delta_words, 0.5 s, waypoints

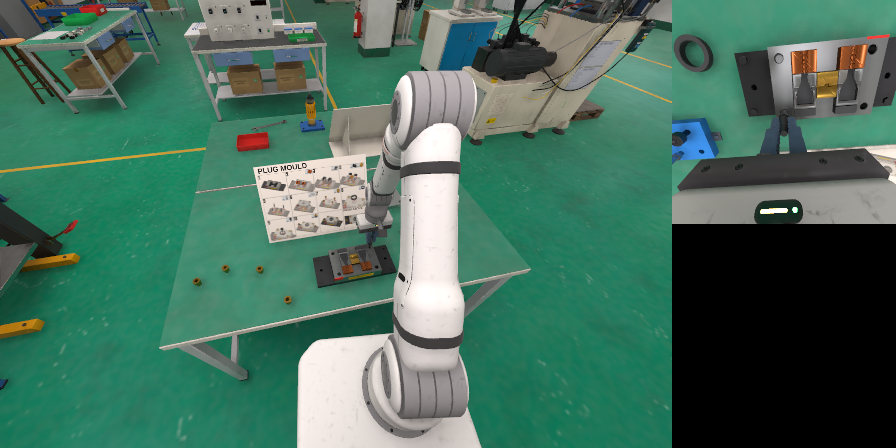R 126 705 527, 0 100 1, -98 0 -21, 11. Base. Camera 1601, 0 76 65, 100 0 0

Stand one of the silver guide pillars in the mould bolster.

R down 22 close 11 B500500500
